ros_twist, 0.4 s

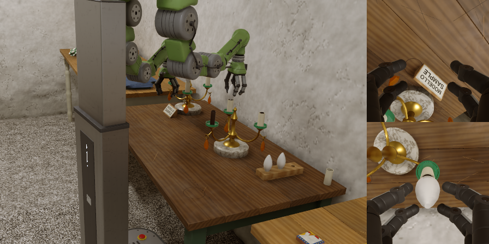R 574 7 257, 0 0 -100, 17 98 0, 41, tips 18 -29 146, 18 29 146, -18 22 145, -18 -22 145. L 440 408 160, 0 0 -100, -55 83 0, 63, tips 19 40 147, 18 -39 146, -18 -40 147, -18 40 146. Base. Camera -631 -1264 722, 55 76 -34, 82 -57 5

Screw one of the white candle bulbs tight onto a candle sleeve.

right_twist: {linear: {x: -0.011, y: 0.035, z: 0.001}, angular: {x: 0.00, y: -0.01, z: 2.13}}
right_gripper: {position: 0.042}
right_thumb: {thumb_x: 0.000, thumb_y: 0.000, thumb_z: 0.000}
right_index: {index_x: 0.000, index_y: 0.000, index_z: 0.000}
right_middle: {middle_x: 0.000, middle_y: 0.006, middle_z: 0.002}
right_ring: {ring_x: 0.000, ring_y: -0.006, ring_z: 0.001}
left_twist: {linear: {x: 0.000, y: 0.000, z: 0.000}, angular: {x: 0.00, y: 0.00, z: 0.00}}
left_gripper: {position: 0.064}
left_thumb: {thumb_x: 0.000, thumb_y: 0.000, thumb_z: 0.000}
left_index: {index_x: 0.000, index_y: 0.000, index_z: 0.000}
left_middle: {middle_x: 0.000, middle_y: 0.000, middle_z: 0.000}
left_ring: {ring_x: 0.000, ring_y: 0.000, ring_z: 0.000}
cmd_vel: {linear: {x: 0.000, y: 0.000}, angular: {z: 0.000}}
